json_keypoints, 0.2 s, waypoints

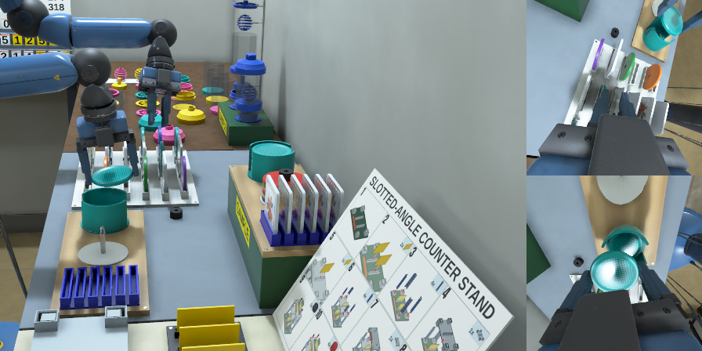R 427 -213 111, 14 6 -99, -99 -7 -15, 84. L 532 47 143, -7 -56 -83, -98 -14 17, 22. Base. Camera 463 -1539 630, 19 91 -37, 98 -19 5
{"right": {"points": [409.8, -220.2, 229.7, 477.9, -209.3, 118.7, 375.8, -216.6, 103.5]}, "left": {"points": [540.6, 113.5, 242.4, 511.9, 43.8, 146.7, 552.8, 49.5, 139.5]}, "base": [0.0, 0.0, 0.000]}

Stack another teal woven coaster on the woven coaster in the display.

{"right": {"points": [409.6, -226.3, 219.1, 458.6, -226.0, 99.9, 365.0, -223.4, 98.3]}, "left": {"points": [540.2, 135.8, 233.1, 517.3, 73.9, 130.7, 559.1, 75.2, 129.2]}, "base": [0.1, 0.0, 0.000]}
